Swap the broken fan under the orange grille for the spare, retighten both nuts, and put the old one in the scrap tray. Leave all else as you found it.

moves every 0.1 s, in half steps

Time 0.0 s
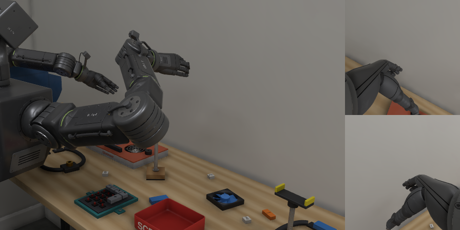C519 R500571573505549587599487502081t513490603i518589604m503590605r489590602l476588586e485577463 L444610650581554477484482403080t513510603i518411604m503411605r489410602l476412586e330581644

R498498499 L498498499
R498494499 L498494499
R498480499e500482500 L498480499e500482500
R497462498e500464500 L498462499e500466500
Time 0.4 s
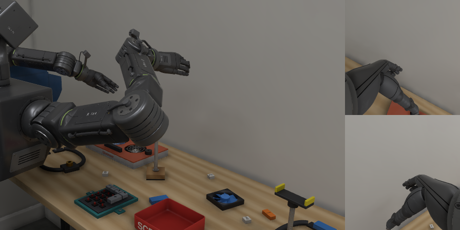C519 R500570573504549587599487502081t513490603i518589604m503590605r489590602l476588586e485576463 L444608650581554477484482403080t513510603i518411604m503411605r489410602l476412586e330580644

R497444498e497446500 L497444498e500450500
R497438498e496438499 L497440498e500446500
R497440498e497440500 L496442499e500446500
R498444499e500442500 L497444500e500446500
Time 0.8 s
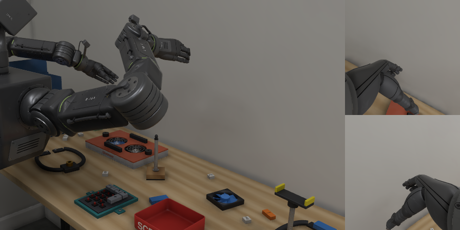C519 R500559573505549587599487502081t513490603i518589604m503590605r489590602l476588586e484567463 L444598649581554477484482403080t513510603i518411604m503411605r489410602l476412586e330571644

R498444499e500444500 L497444500e502444501
R497448500e502448501 L498448499e502446501
R496460499e506460502 L498460499e502454501
hold
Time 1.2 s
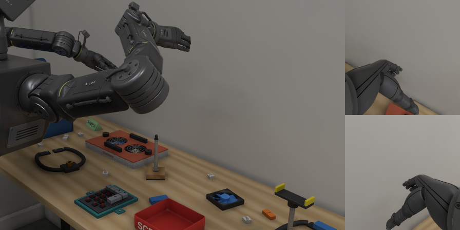C519 R499552573504549587599487502081t513490603i518589604m503590605r489590602l476588586e485558463 L444590649581554477484482403080t513510603i518411604m503411605r489410602l476412586e330562644

hold
hold
hold
hold
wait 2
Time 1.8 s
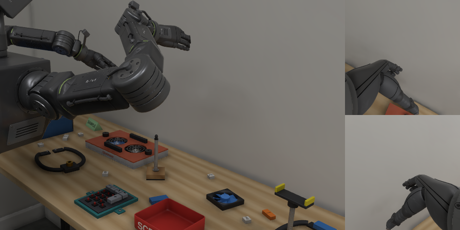C519 R499551573504549587599487502081t513490603i518589604m503590605r489590602l476588586e485557463 L444590649581554477484482403080t513510603i518411604m503411605r489410602l476412586e330561644

L494502498508504503500
L486510499522512511500e492510501
L474520498541522521500e486520502
L460530500563534533500e476530502
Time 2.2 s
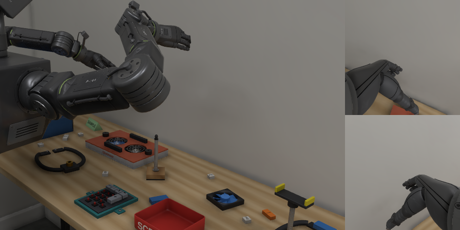C519 R500551573504549587599487502081t513490603i518589604m503590605r489590602l476588586e485557463 L442592649577560478480491403080t513510603i518411604m503411605r489410602l476412586e328562644

L449536501579542542500e470532500
L440540507590548551500e464536498
L434538510593548556500e461532495
L435534513589546558500e464534495
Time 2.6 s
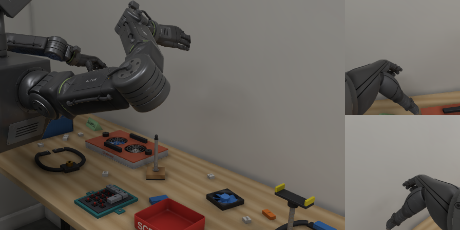C519 R499551573504549587599487502081t513490603i518589604m503590605r489590602l476588586e485557463 L434598651557582494457523413080t513510603i518411604m503411605r489410602l476412586e322568644

L440526512580540553500e469530494
L450520512565532544500e472522494
L466512509546522532500e481512495
R500498497 L479506504e490506497
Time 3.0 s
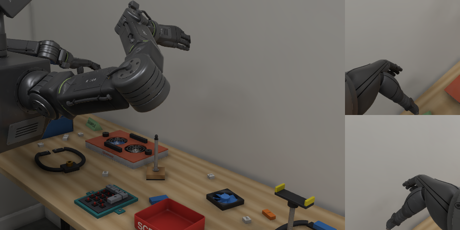C519 R499551573504549587599487502081t513490603i518589604m503590605r489590602l476588586e485557463 L423603654532592524430540441080t513510603i518411604m503411605r489410602l476412586e317572643

L492500501511504508500e497502500
hold
hold
hold
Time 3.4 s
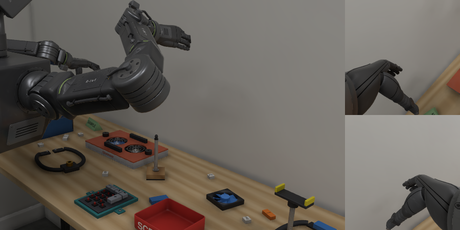C519 R500551573504549587599487502081t513490603i518589604m503590605r489590602l476588586e485557463 L422604655528591530426540447080t513510603i518411604m503411605r489410602l476412586e317572643

hold
hold
L497498498
hold
hold
L497498498
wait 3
L498498499 B499500498
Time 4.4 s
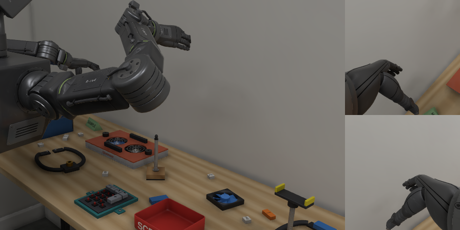C519 R500551573504549587599487502081t513490603i518589604m503590605r489590602l476588586e485557463 L421604654528591530426540446080t513510603i518411604m503411605r489410602l476412586e317572643

B494500487
B487500470
B479500452
B474500440
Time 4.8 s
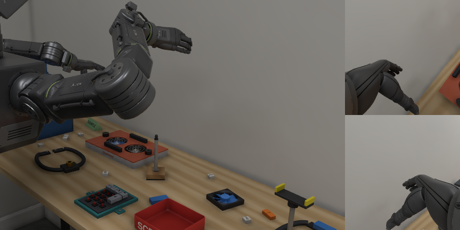C519 R500551556513549586599487493081t513490603i518589604m503590605r489590602l476588586e478557451 L430604645531591527421540454080t513510603i518411604m503411605r489410602l476412586e323572643

B471500434
B472500436
B476500445
B483499460
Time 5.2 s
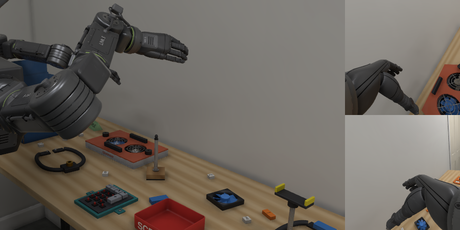C519 R497551524527549583596487476081t513490603i518589604m503590605r489590602l476588586e456557425 L443603624535591522414540468080t513510603i518411604m503411605r489410602l476412586e338572641

B491499478
hold
hold
hold
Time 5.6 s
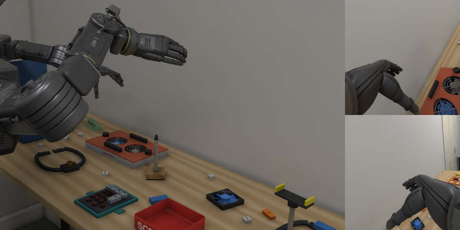C519 R497551521529549582596487474081t513490603i518589604m503590605r489590602l476588586e451557420 L445604622535591521413540470080t513510603i518411604m503411605r489410602l476412586e341572640

hold
hold
hold
hold
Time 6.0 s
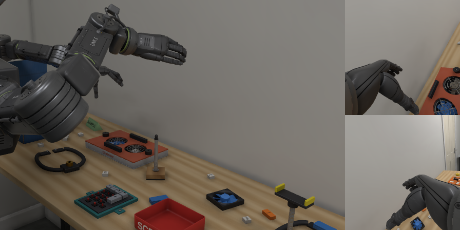C519 R496551521529549582596487474081t513490603i518589604m503590605r489590602l476588586e451557420 L445603622535591521414540470080t513510603i518411604m503411605r489410602l476412586e341572641

hold
hold
hold
hold
R499500497
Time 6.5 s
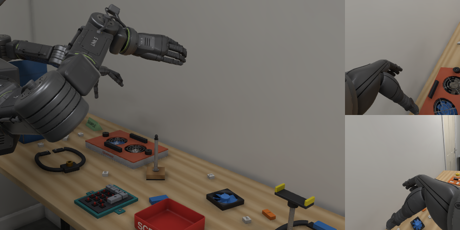C519 R496551521529549582596487474081t513490603i518589604m503590605r489590602l476588586e451557420 L445604622535591521414540470080t513510603i518411604m503411605r489410602l476412586e341572641

R503506497498500499500
R513516494e506516500
R522528493494498500500e511526500
R528542493492496499500e515542499
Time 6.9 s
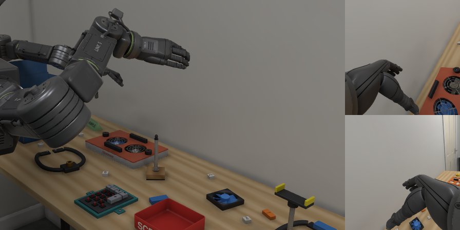C519 R498553520529550581596486474081t513490603i518589604m503590605r489590602l476588586e452560420 L445604622535591521414540470080t513510603i518411604m503411605r489410602l476412586e341572641

R532556499487492500500e523554502
R533570508484488496500e531566509
R532584523478484496500e539568517
R523594541473478492500
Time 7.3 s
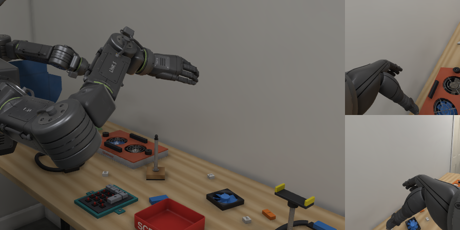C519 R504565521525557579597483482081t513490603i518589604m503590605r489590602l476588586e457570421 L445604622535591521414540470080t513510603i518411604m503411605r489410602l476412586e341572640

R514602561467472490500
R500606579465464485500e562582562
R486606595460458481500e561558566
R471602605459454474500e556520572
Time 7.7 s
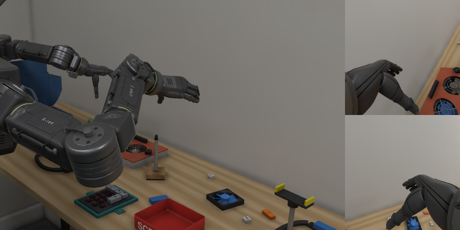C519 R505586536514572568596473509081t513490603i518589604m503590605r489590602l476588586e466583430 L445604622535591521413540470080t513510603i518411604m503411605r489410602l476412586e341572641

R457596608454452468500e557508577
R450588605452450463500e555502582
R446582597451450460500e551494585
R448574583453452459500e543484578
